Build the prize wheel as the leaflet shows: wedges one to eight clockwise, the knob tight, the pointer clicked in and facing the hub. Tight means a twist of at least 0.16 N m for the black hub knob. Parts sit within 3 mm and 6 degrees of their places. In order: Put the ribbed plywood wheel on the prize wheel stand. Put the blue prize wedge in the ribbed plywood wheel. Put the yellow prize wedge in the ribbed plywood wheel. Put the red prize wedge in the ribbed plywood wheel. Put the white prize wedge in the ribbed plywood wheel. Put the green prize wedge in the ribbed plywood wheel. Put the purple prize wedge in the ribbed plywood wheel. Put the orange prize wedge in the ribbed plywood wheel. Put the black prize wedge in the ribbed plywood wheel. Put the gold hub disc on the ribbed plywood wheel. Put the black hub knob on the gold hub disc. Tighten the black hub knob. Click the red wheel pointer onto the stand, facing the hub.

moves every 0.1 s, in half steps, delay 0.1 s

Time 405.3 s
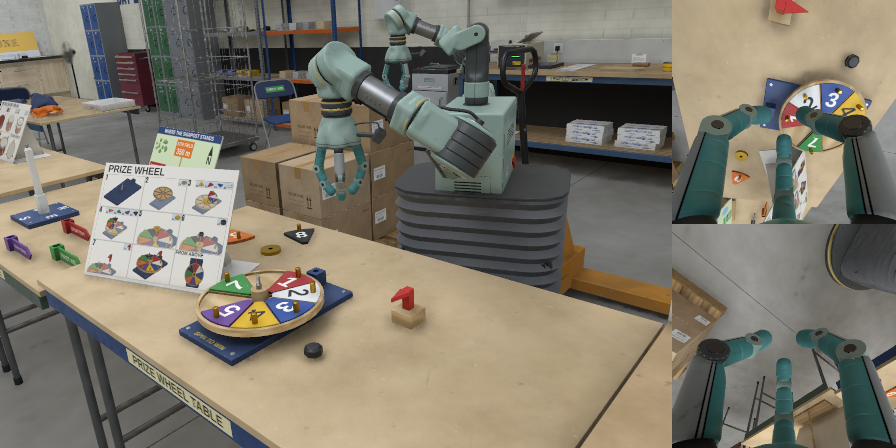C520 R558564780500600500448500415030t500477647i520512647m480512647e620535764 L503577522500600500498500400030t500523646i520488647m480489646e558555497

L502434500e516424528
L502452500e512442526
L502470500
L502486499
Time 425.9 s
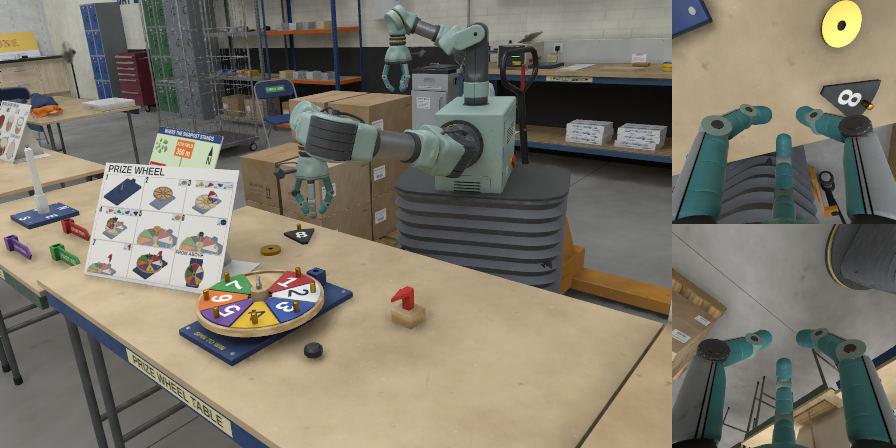C520 R558564780500600500448500415030t500477647i520512647m480512647e621535764 L482616603498600500414498551029t500523646i520488646m481489647e498554534

L449522634
L455538617
L463554596
L474562566500500500500
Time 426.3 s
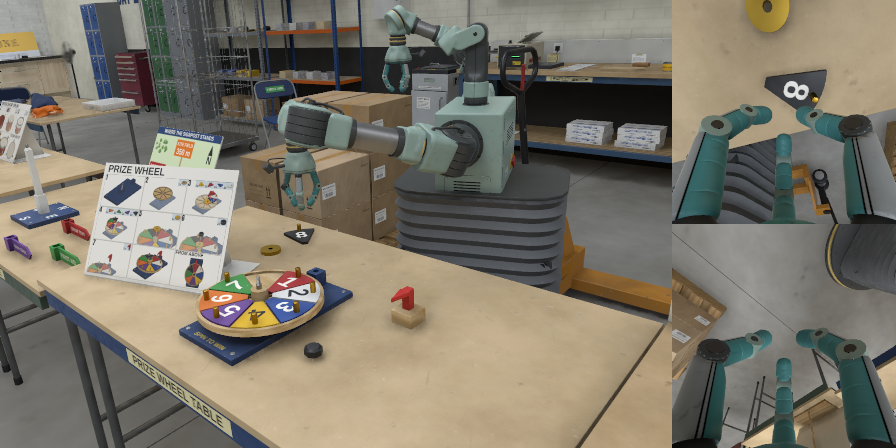C520 R559564780500600500448500415030t500477647i520512647m480512647e621535764 L473620628500600500414500552029t500523646i520488646m481489647e486553559

L485560537
L494548517
L497532505502500500500
L500516500
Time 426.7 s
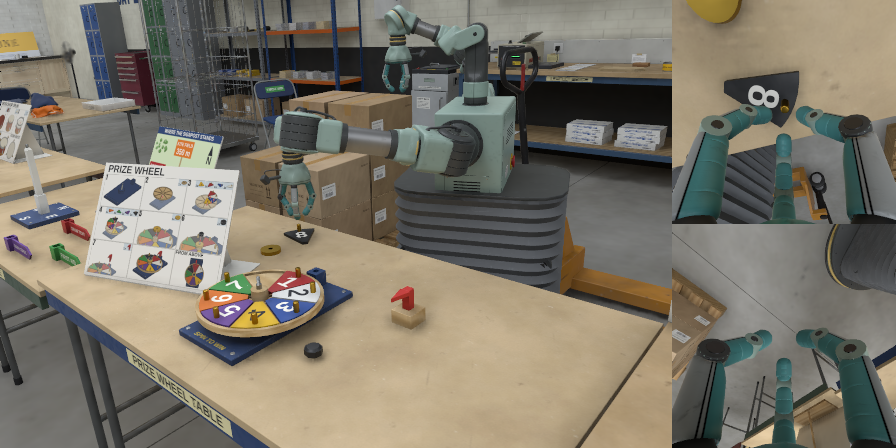C520 R559564780500600500448500415030t500477647i520512647m480512647e621535764 L469631637500600499414501552029t500523646i520488646m481489647e482559569

L500506498
hold
hold
hold
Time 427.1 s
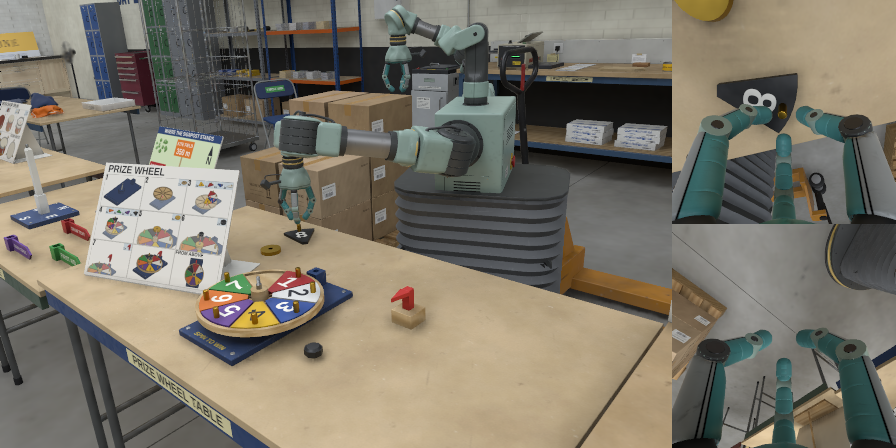C520 R559564780500600500448500415030t500477647i520512647m480512647e621535764 L469633638500600500414500551029t500523646i520488646m481489647e482561569

hold
hold
L501498496
hold
hold
L501498496
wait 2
L503516497t500496500i497502500m504502500
L503534497t500489500i490506500m510506500
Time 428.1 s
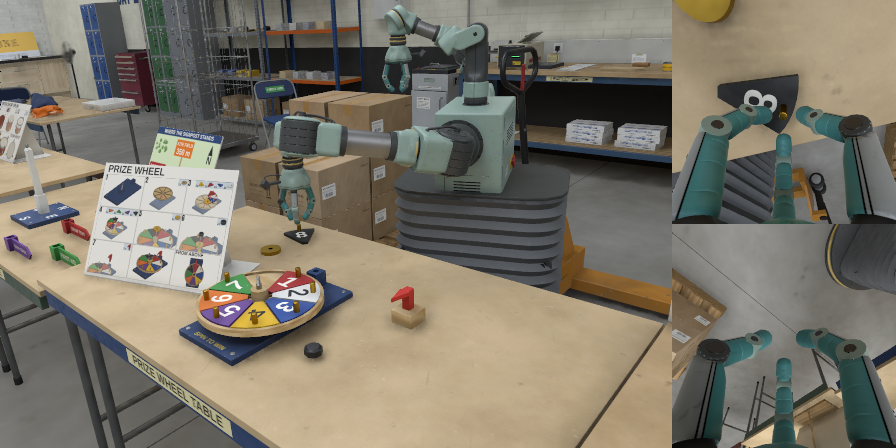C520 R559564780500600500448500415030t500477647i520512647m480512647e621535764 L469634637500600500414500551028t500522646i519489646m481489647e482561569

L503540497t500489500
L500532498t500497499i496503498m505503498
L502518499t500488494i484509491m517510490
Lt500483490i479512485m522513484
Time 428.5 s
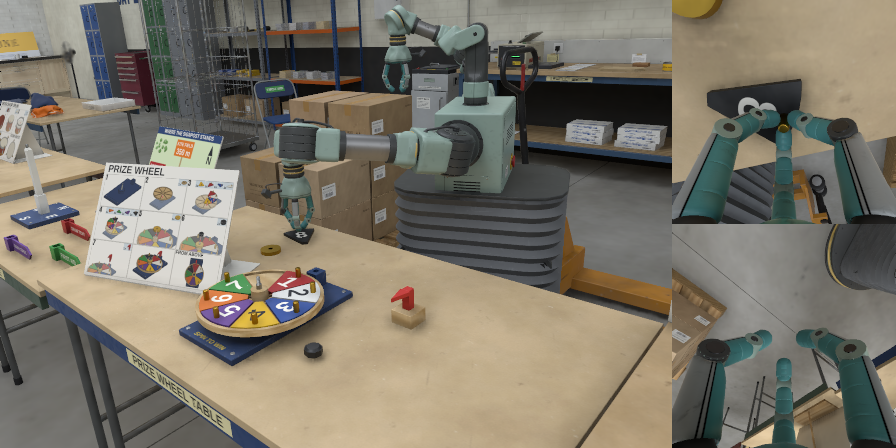C520 R559564780500600500448500415030t500477647i520512647m480512647e621535764 L469640637500600500414500551010t500514646i512493646m489494646e481565569

Lt500481490i478513485m523513484
L500498498t500480489i476514483m524514482
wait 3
L500496498
L500482498
L501462496t500482490i478513484m523514484
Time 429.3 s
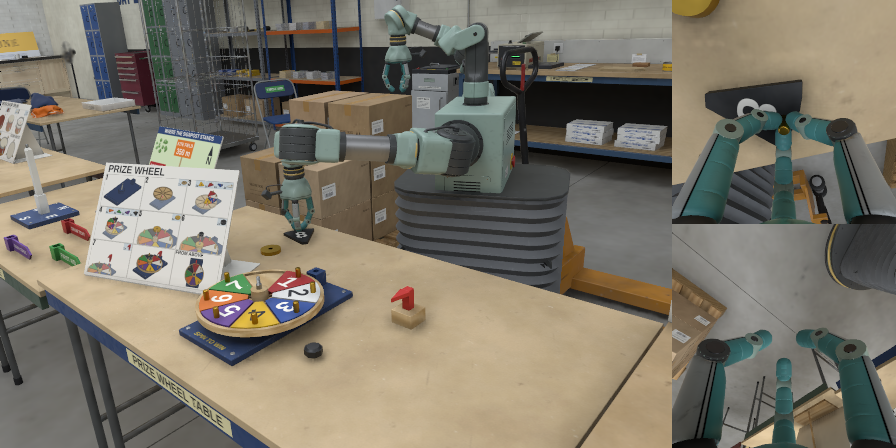C520 R559564780500600500448500415030t500477647i520512647m480512647e621535764 L469640637500600500414500551005t500511645i509494645m491494645e481565569

L504434493502502500500e510456494
L508414485502504500500
L516396469502506500500t500483490i479512485m521513484
L527392447502506500500i480512486m520512485
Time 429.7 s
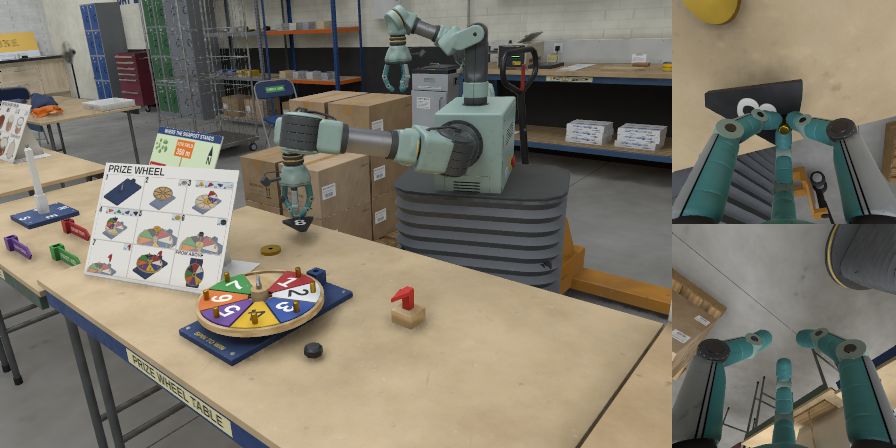C520 R559564780500600500448500415030t500477647i520512647m480512647e621535764 L470628636500600501415499553005t500511646i509495645m492495645e483558568

L540410419504506499500t500484491m520512486
L552438395504506499500t500482489i478513484m522513483
L554470379502506499500t500480488i476514482m524515481
L552488371502506500500t500479487i475515481m525515480
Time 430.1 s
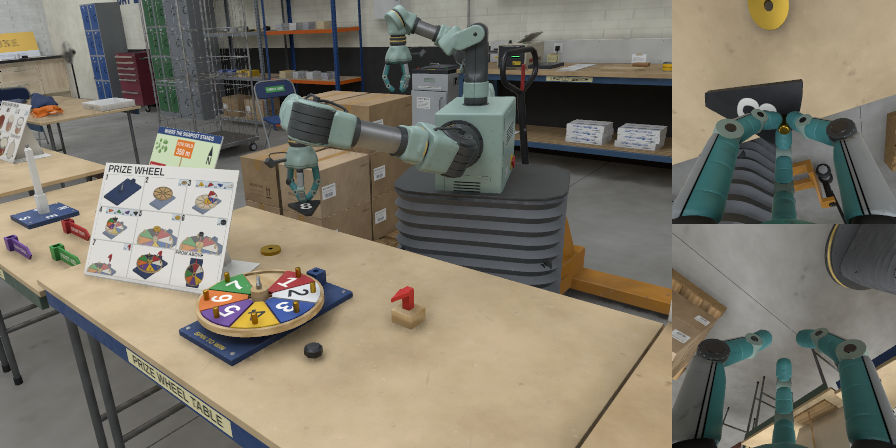C520 R559564780500600500448500415030t500477647i520512647m480512647e621535764 L477613621500600503417498556005t500511645i510495645m492495645e489550552

L542498368502508500500
L530498365i475514481
L512498363500506498500
L494498363500506500500
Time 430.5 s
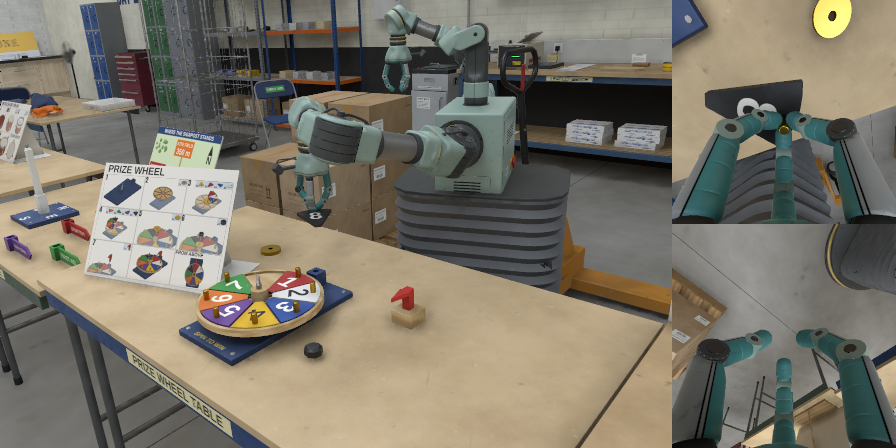C520 R559564780500600500448500415030t500477647i520512647m480512647e621535764 L484613596499600505420496559005t500511645i509495645m492495645e502555528

L475500364502508500500
L457500370502508500500
L441500377
L428500382500506500500
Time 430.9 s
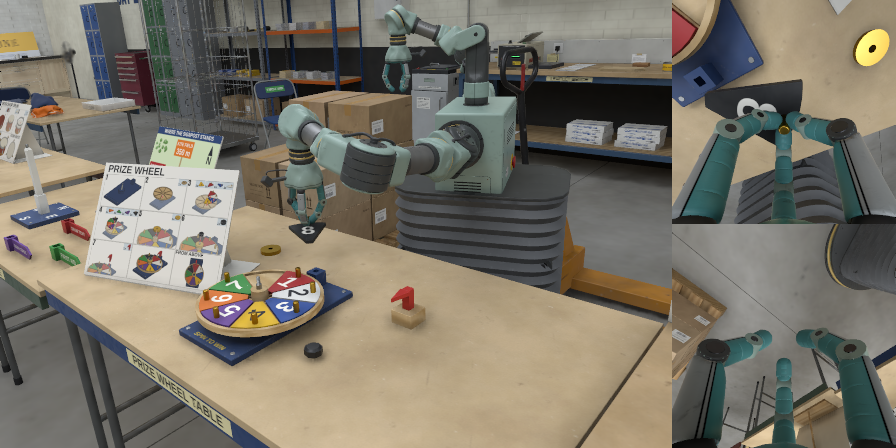C520 R559564780500600500448500415030t500477647i520512647m480512647e621535764 L477613569499600507423495563005t500511645i509494645m492495645e519567509

L418502390500506500500
L414506397500506500500t500480488i476514482m524515481e502498499
L423518411500506500500
L435528427500506502500
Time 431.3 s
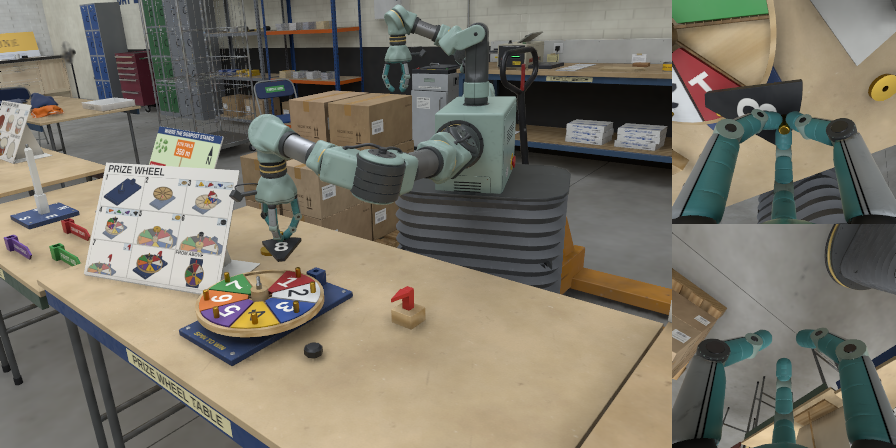C520 R558564780500600500448500415030t500477647i520512647m480512647e621535764 L463615551501600509425494566005t500511645i509495645m492495645e521569508

L456540450
L473540469
L487532485
L496520493500500502500
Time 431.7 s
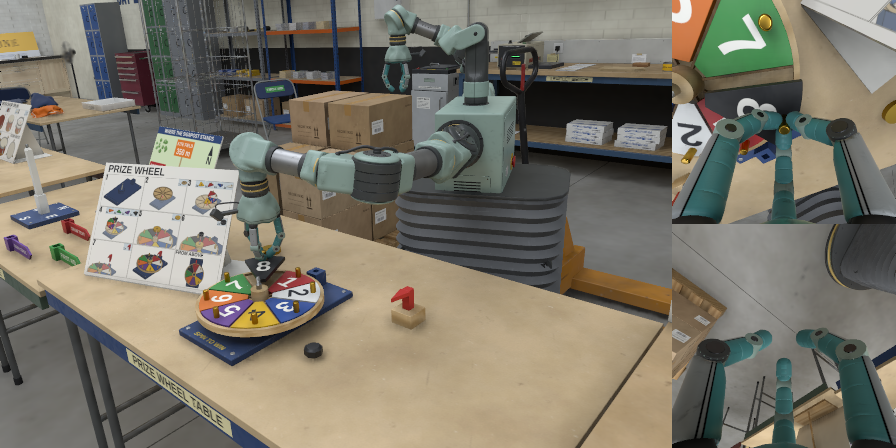C520 R558564780500600500448500415030t500477647i520512647m480512647e621535764 L456622543500600509426494567005t500511645i509495645m492495645e520570508

hold
hold
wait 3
L501496502
hold
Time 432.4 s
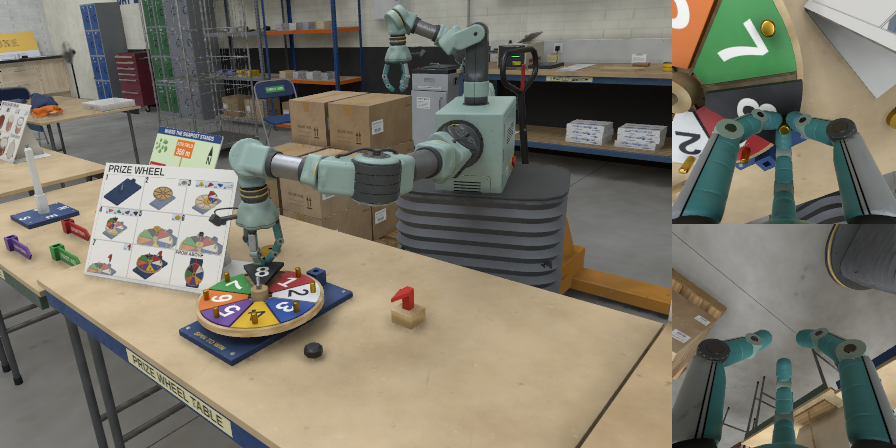C520 R558564780500600500448500415030t500477647i520512647m480512647e621535764 L456624543500600509426494567005t500511645i509495645m492495645e520570508

hold
hold
L504504501
L504510501500502498500
L504512499
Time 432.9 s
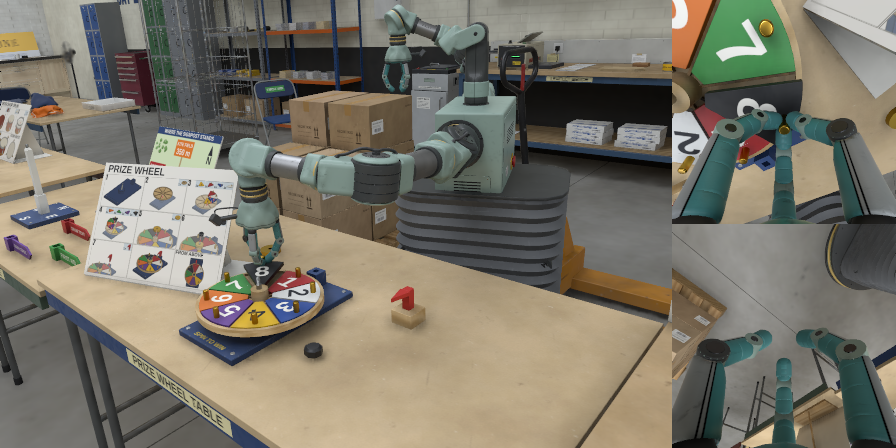C520 R558564780500600500448500415030t500477647i520512647m480512647e621535764 L456624544500600509426494567005t500511645i509495645m492495645e520570508

L503510497
L501506494
L502504492498500501500
L503504495494500501500
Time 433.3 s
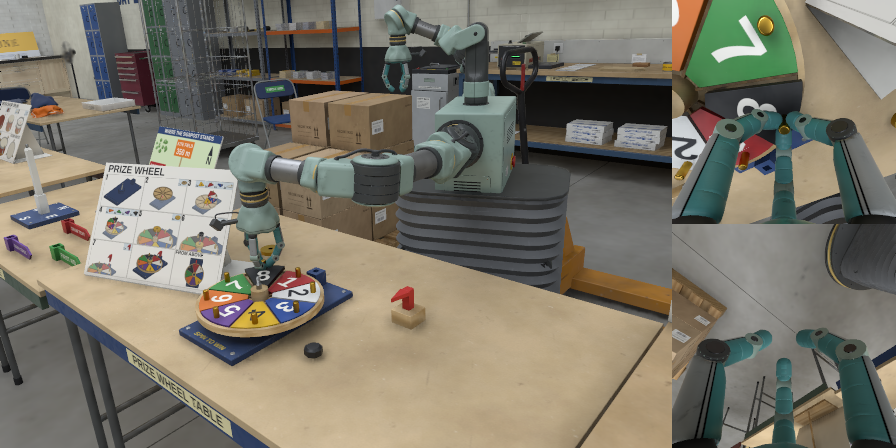C520 R558564780500600500448500415030t500477647i520512647m480512647e621535764 L456627543501600509427494568005t500511645i509495645m492495645e520571508

L502506499489500502500
L501506502488500499500
L501506504490500500500
L503502505494500501500
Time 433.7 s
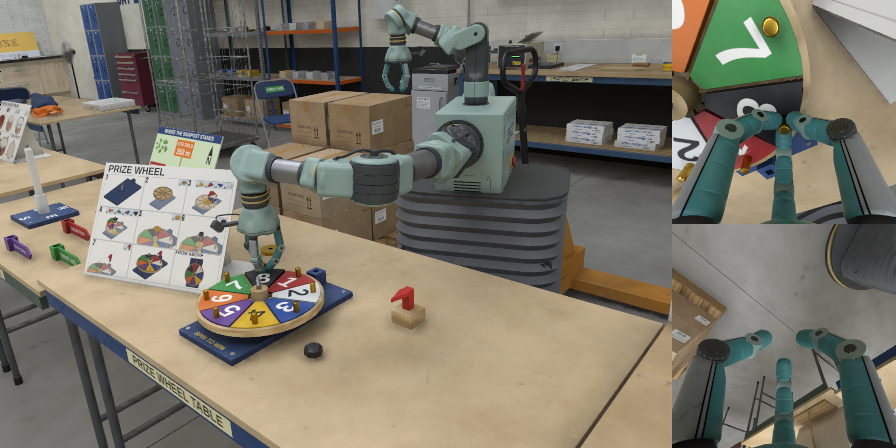C520 R559564780500600500448500415030t500477647i520512647m480512647e621535764 L456628543501600503427499568005t500511645i509495645m491495645e518570509

hold
hold
hold
Lt500484491i482511488m519512487
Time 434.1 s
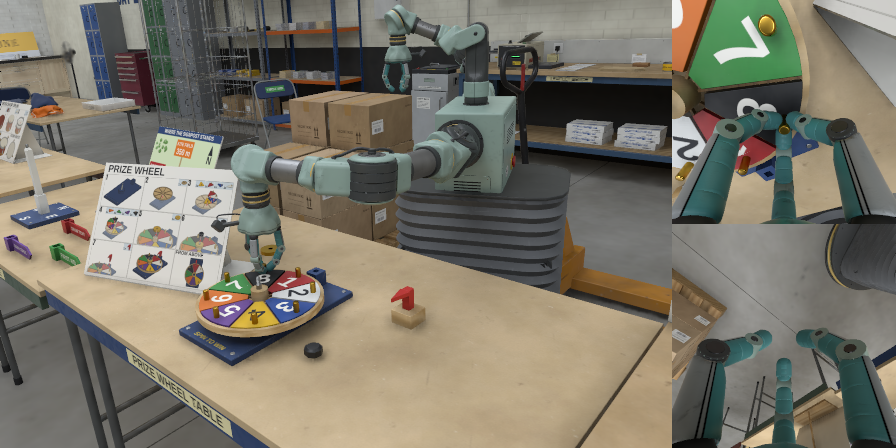C520 R559564780500600500448500415030t500477647i520512647m480512647e621535764 L456628543500600501427500568006t500512646i510494645m491495646e518570509

L502496499t500495497i493504496m507504496
L502494499t500501500i501500500m499500500
L500492498t500502500i502499500m498499500
L500486500t500503500i502498500m498498500
L502476500t500504500i503498500m497498500
L504466501t500512500i511493500m488493500
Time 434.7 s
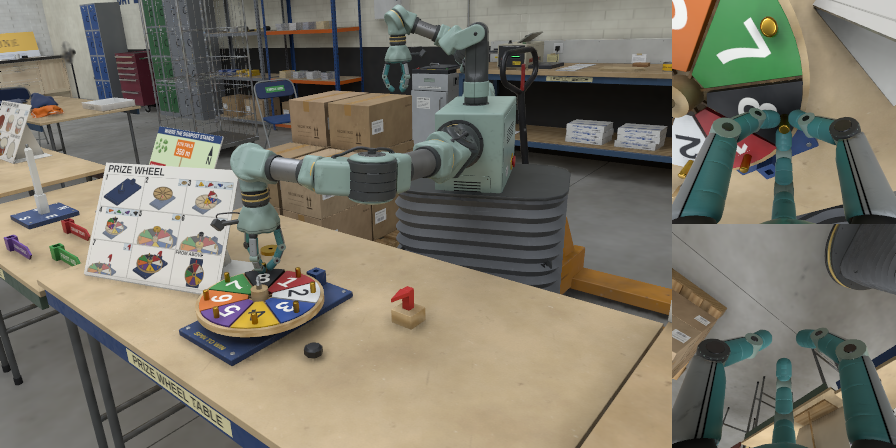C520 R558564780500600500448500415030t500477647i520512647m480512647e621535764 L456627543500600501427500568012t500515646i512493645m489493646e518570509

L507460504t500520501i518490501m481490501
L520454513500504500500t500525500i524487501m476487500
L539452526500506500500t500523500i522488501m478487500
L565464545500508500500t500515500i515491500m485491500
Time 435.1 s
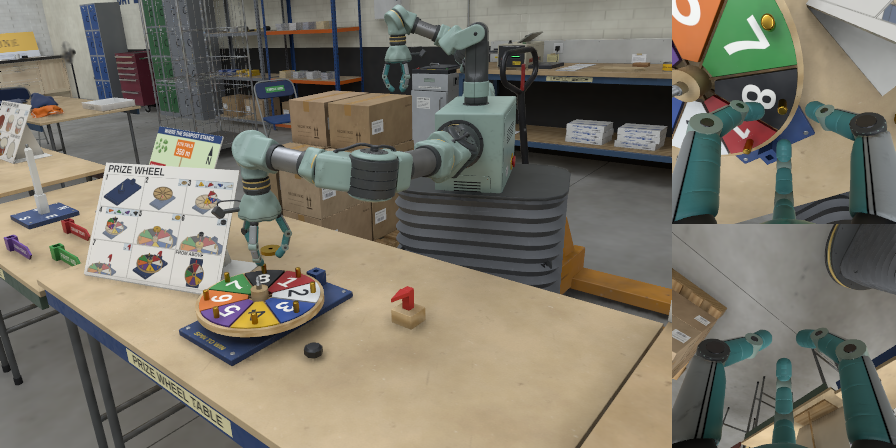C520 R558564780500600500448500415030t500477647i520512647m480512647e621535764 L458620544500600501428499569056t500538647i531482646m469482647e519569509

L584482561498508500500i508495500
L593494574499510498500
L589496581500510498500
L579498589500510498500
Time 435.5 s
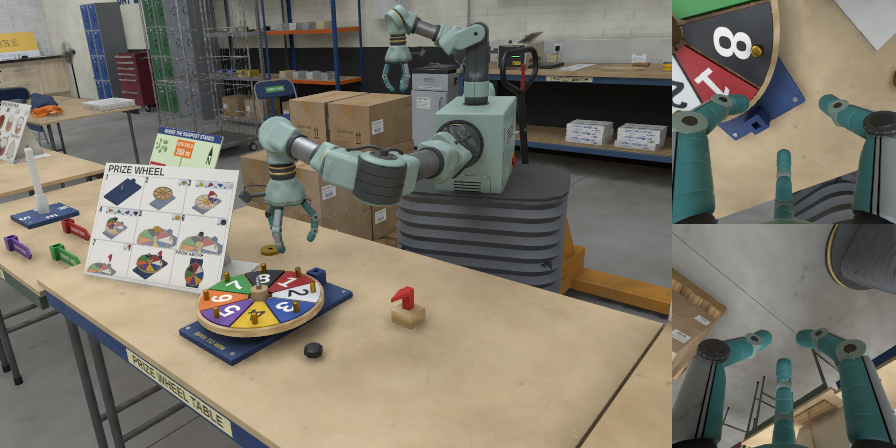C520 R559564780500600500448500415030t500477647i520512647m480512647e621535764 L475617558500600500433500574081t500548647i542476647m458476647e522570507

L567498598500510500500
L542498607500510498500
L516498613502510499500
L482498611502510499500e424446578
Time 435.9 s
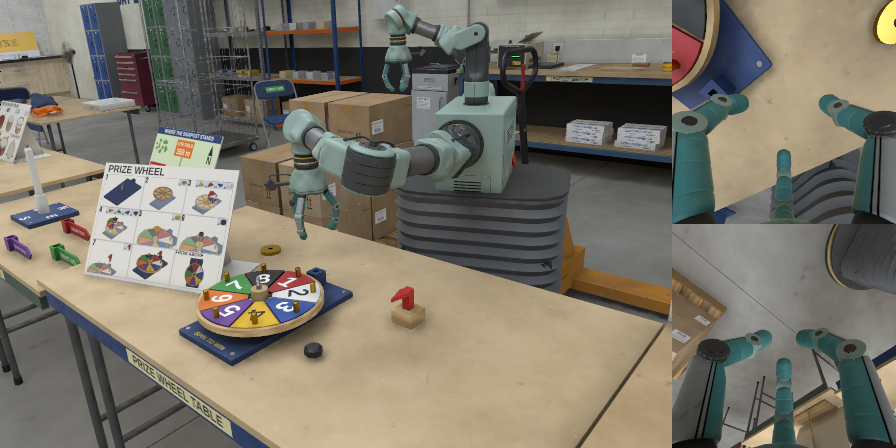C520 R559564780500600500448500415030t500477647i520512647m480512647e621535764 L483617574500600499437501578081t500548647i542476647m458476647e517566511

L454498606502510500500
L429498592502510500500
L414498582502510500500
L405500570502510500500
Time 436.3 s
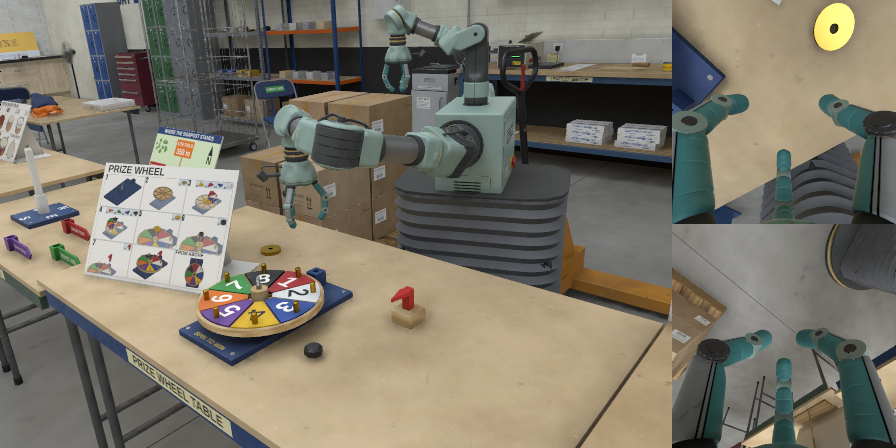C520 R558564780500600500448500415030t500477647i520512647m480512647e621535764 L474617593500600500442501582081t500548647i542476647m458476647e503557526

L403504561502510500500
L410526548502510500500
L425552538500510502500
L452572521500508502500
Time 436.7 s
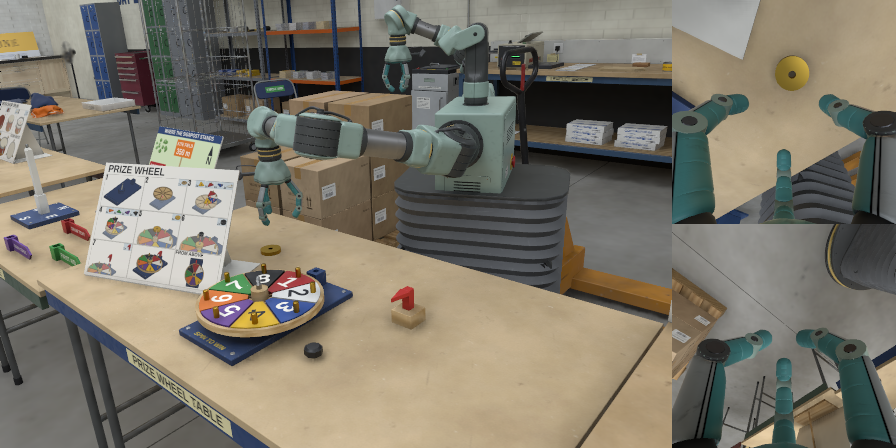C520 R559564780500600500448500415030t500477647i520512647m480512647e621535764 L455621605501600500448501585081t500548647i542476647m458476647e491557545

L475576508501508502500
L491566502
L499552498501504502500
L500534498
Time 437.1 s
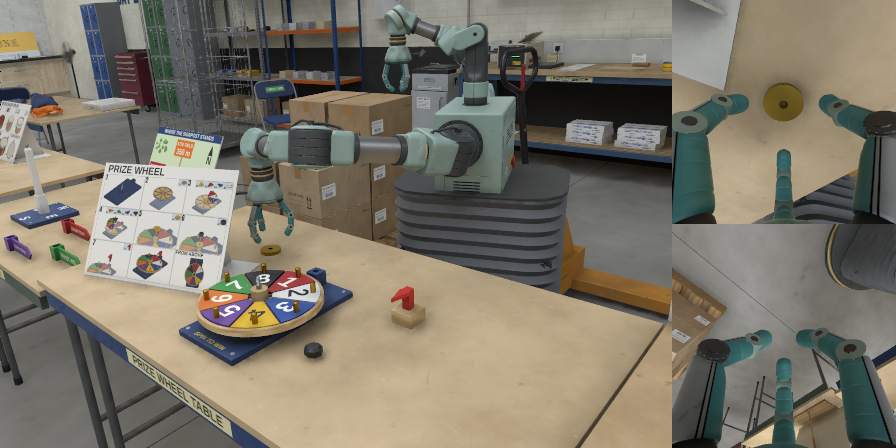C520 R559564780500600500448500415030t500477647i520512647m480512647e621535764 L452634607501600500451500587081t500548647i542476647m458476647e488563547

L500520498
hold
hold
hold
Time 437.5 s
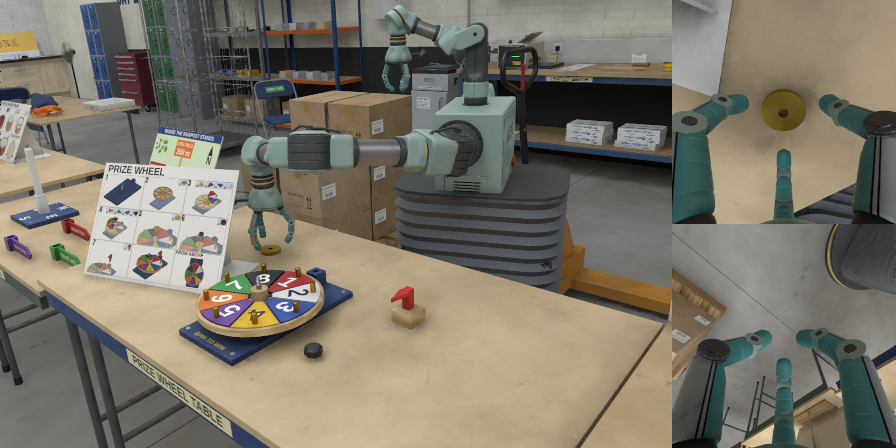C520 R559564780500600500448500415030t500477647i520512647m480512647e621535764 L451637607500600500452500588081t500548647i542476647m458476647e488565547

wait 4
L501498496
hold
hold
L502498499
hold
L502500500t500496500i496502500m504502500
L502516500t500488500i490506500m510506500
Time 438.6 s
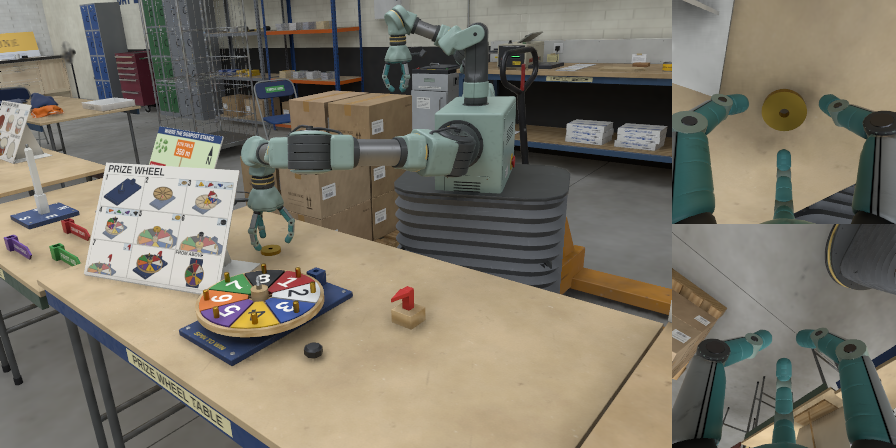C520 R559564780500600500448500415030t500477647i520512647m480512647e621535764 L451637606500600500452500588080t500548647i542476647m459476647e488565547

L502530499t500488500i490506500m510506500
L502536499t500488500i490506500m510506500
L502528499t500496499i496502499m504503499
L502514499t500486496i483510494m517510494
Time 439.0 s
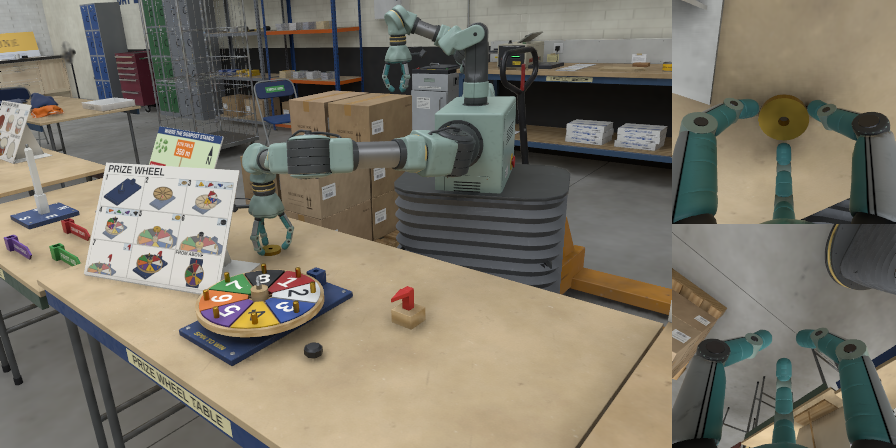C520 R559564780500600500448500415030t500477647i520512647m480512647e621535764 L451643607500600500452500588054t500534647i531482647m469482647e487568547

L502504499t500499500i497501500m502501500
Lt500488497i485509496m514508496
Lt500477491i473516487m527515487
Lt500470487i465520480m534520480
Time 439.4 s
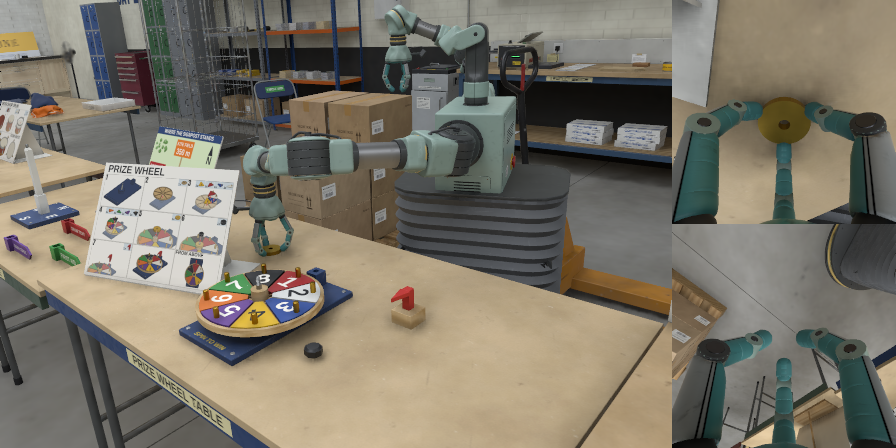C520 R559564780500600500448500415030t500477647i520512647m480512647e621535764 L452643607500600500452500588048t500532646i528484646m473484646e487568547

Lt500474488i469518483m530518483
Lt500477491i472517486m526517486
Lt500479492i475516488m524516488
Lt500480493i476515489m523515489
L500498498t500481493i477514490m522515490
L500484498i478514490m521514490
L500462498t500482493m520514490
L502432499i479513491
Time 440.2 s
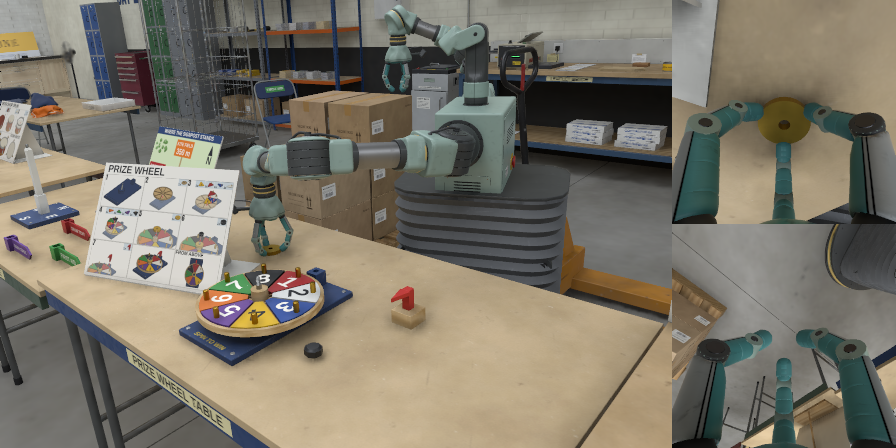C520 R558564780500600500448500415030t500477647i520512647m480512647e621535764 L451642607500600500452500588047t500531646i528484646m474484646e487567547

L507408498m520514491
L511384497i480513491
L520370494e519428498
L545380486
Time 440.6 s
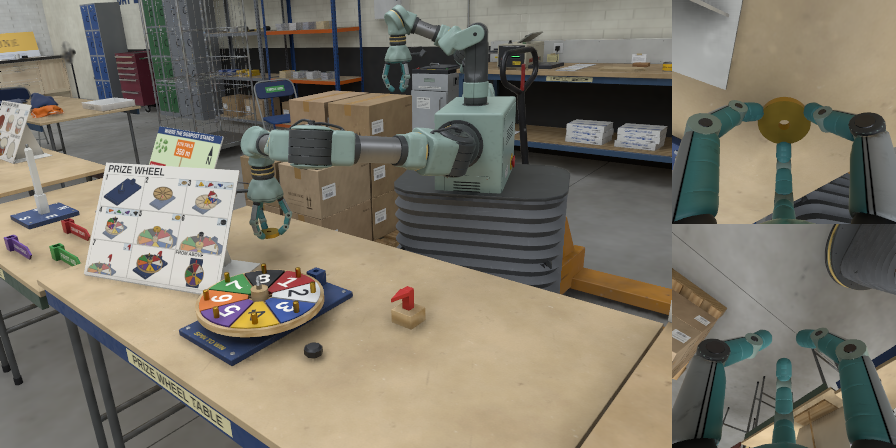C520 R559564780500600500448500415030t500477647i520512647m480512647e621535764 L452628606500600500452500588047t500531646i528484646m473484646e489560546

L575406477
L603446457
L617474440
L613492416
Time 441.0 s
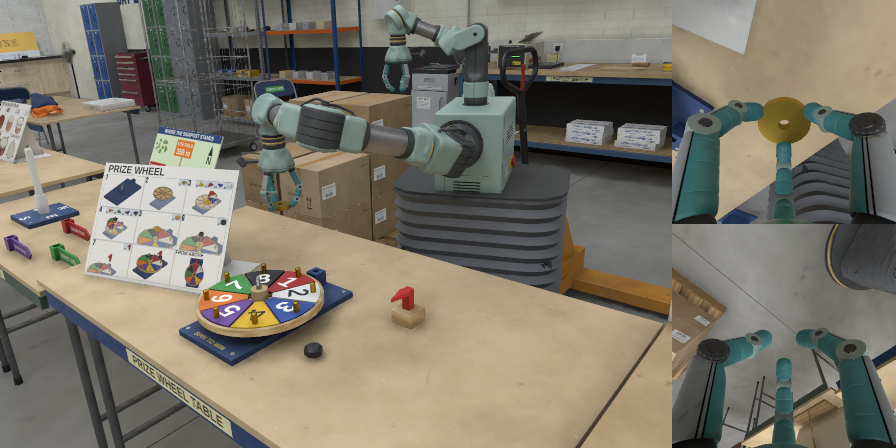C520 R559564780500600500448500415030t500477647i520512647m480512647e621535764 L464610603499600500452499588047t500531646i528484646m473484646e496551539

L597498398
L568500379
L541500366499500498500
L509500358
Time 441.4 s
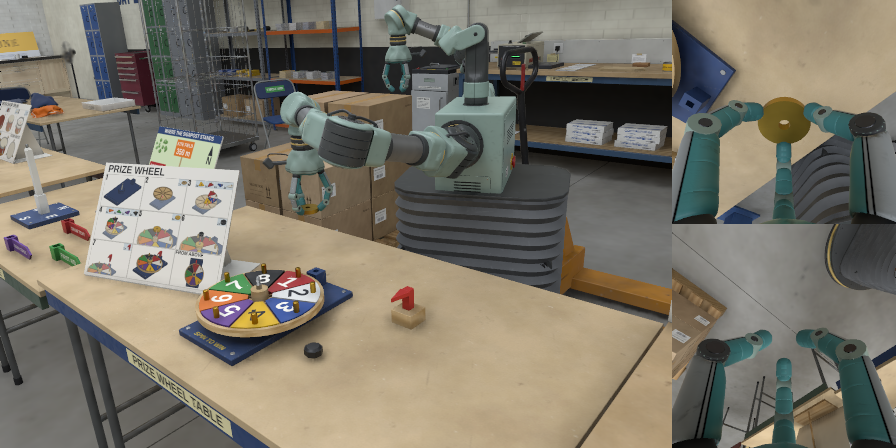C520 R559564780500600500448500415030t500477647i520512647m480512647e621535764 L482609585499600500452499588047t500531646i528484646m473484646e509557520

L487500359t500483494i481514492m519514491
L468500361
L455500362
L446500366
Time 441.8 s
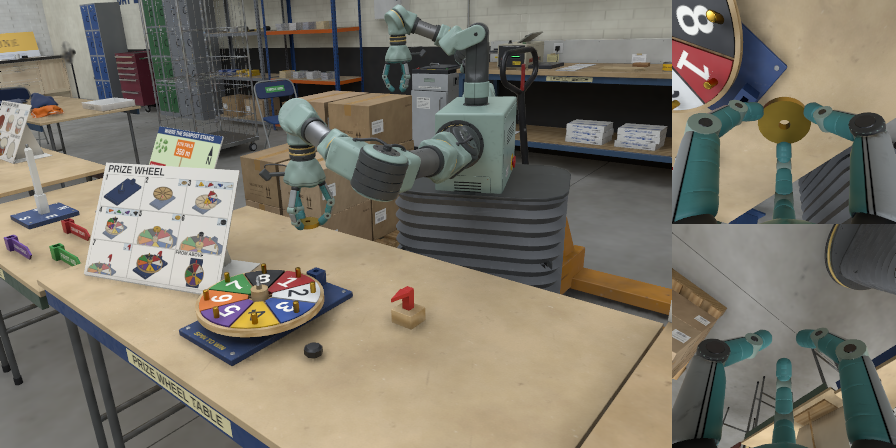C520 R559564780500600500448500415030t500477647i520512647m480512647e621535764 L481609560500600501452499588047t500532646i528484646m473485646e523569506

L439500368
L432498371
L431500374t500483494i481513492m518513492
L436504390498502501500
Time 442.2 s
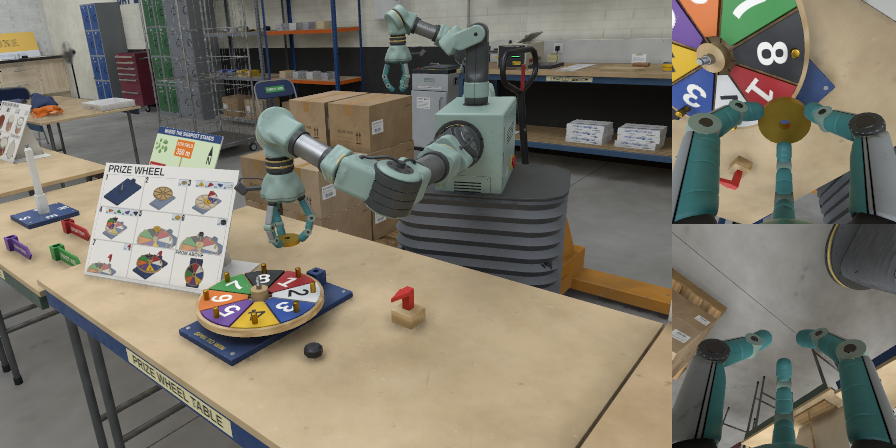C520 R558564780500600500448500415030t500477647i520512647m480512647e620535764 L468609533501600501452499588047t500532646i528484646m473485646e527574504

L444510406
L459522432
L474530455
L487528476
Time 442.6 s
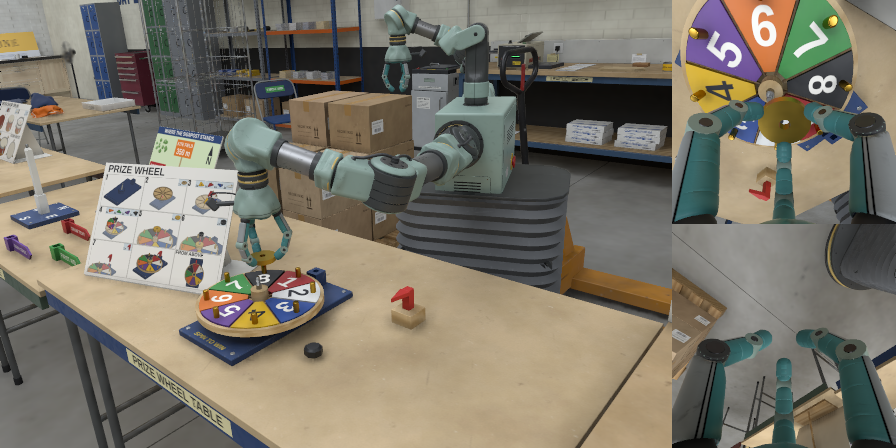C520 R558564780500600500448500415030t500477647i520512647m480512647e620535764 L459612518501600501453499588047t500532646i528484646m473485646e525573505

L495518486i482513492m517513492
L501508496t500484494
L502502499
Lt500483494
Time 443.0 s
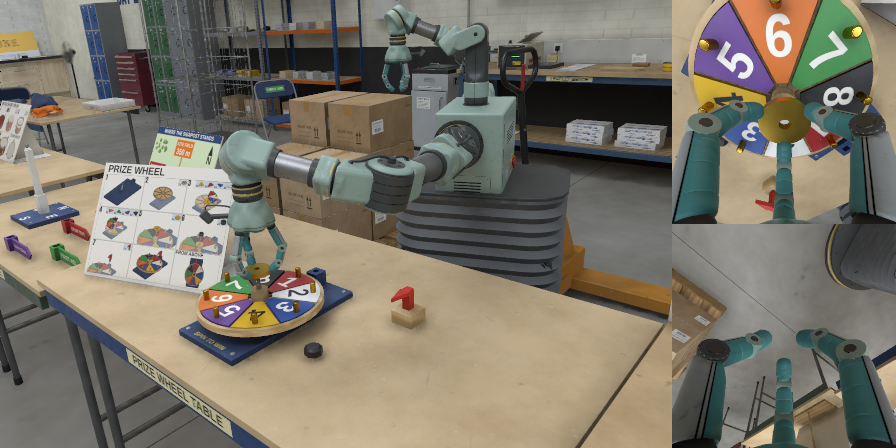C520 R558564780500600500448500415030t500477647i520512647m480512647e621535764 L457616515500600500453500588047t500532646i528484646m473485646e525573505

Li482514492m518514492
Lt500482493i481514491m518514491
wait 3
L504494501t500481493m519514491
hold
Li480514491
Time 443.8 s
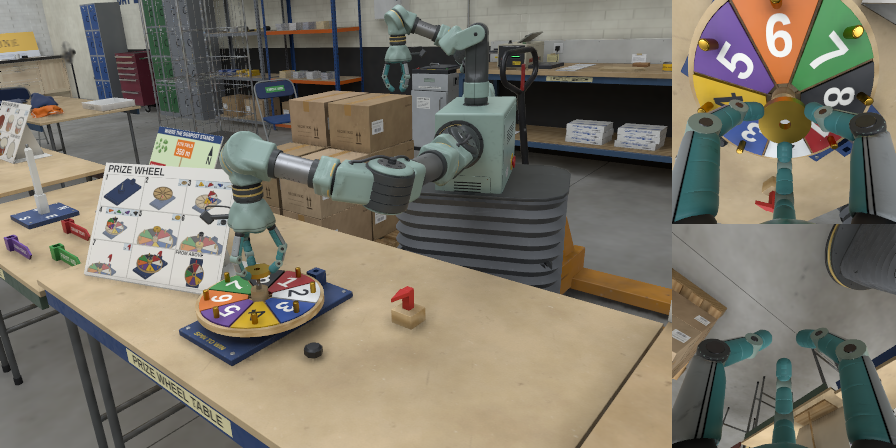C520 R558564780500600500448500415030t500477647i520512647m480512647e621535764 L457616515500600500453500588047t500532646i528485646m473485646e525573505

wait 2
L502502500
L500508498502500500500
L502516499i481514491
L502520499
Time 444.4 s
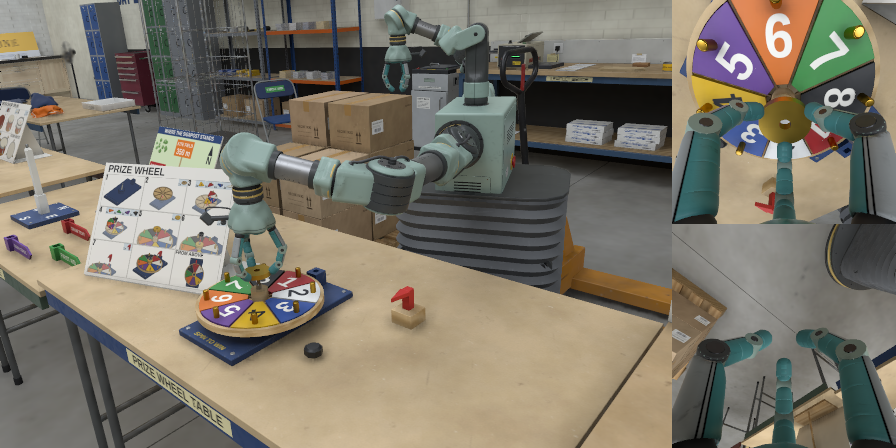C520 R558564780500600500448500415030t500477647i520512647m480512647e620535764 L457618515500600501452499588047t500532646i528485646m473485646e525574505

L502522499
L502520500
L504516501
L504514501
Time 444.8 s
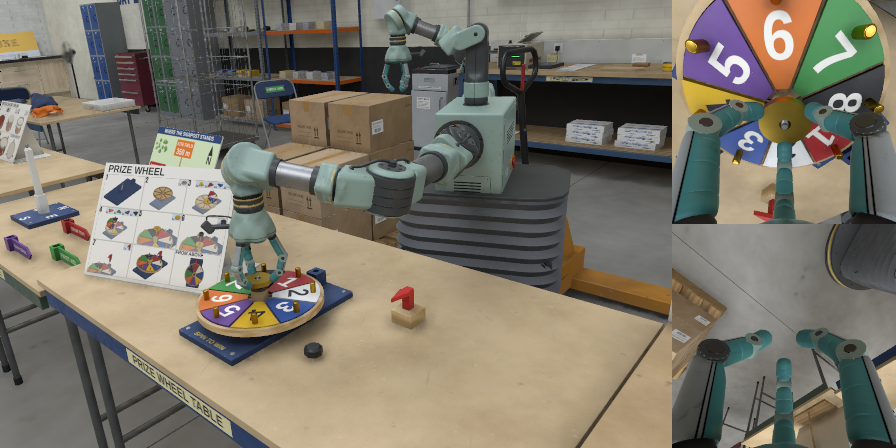C520 R558564780500600500448500415030t500477647i520512647m480512647e621535764 L457622515500600501453499588047t500532646i528485646m473485646e526575504

L502512499
L502510500
L502506500
hold
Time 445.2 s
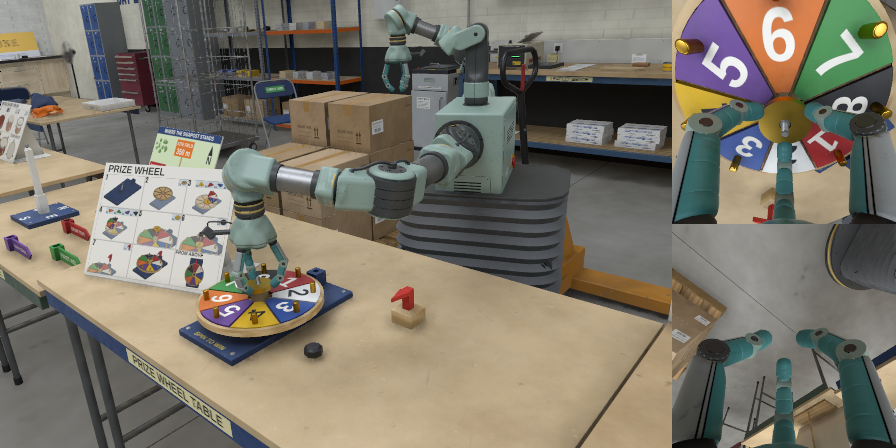C520 R558564780500600500448500415030t500477647i520512647m480512647e620535764 L457625515500600501453499588047t500532646i528485646m473485646e526576504

Li482515491m518515491
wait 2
L502496500t500490497i490508496m509508496
Lt500499500i499500500m501500500
L502494500t500501500i501499500m499499500
L502492500t500503500i502499500m498499500
L502484500t500504500i503499500m497499500
L504476499t500506500i506497500m494497500
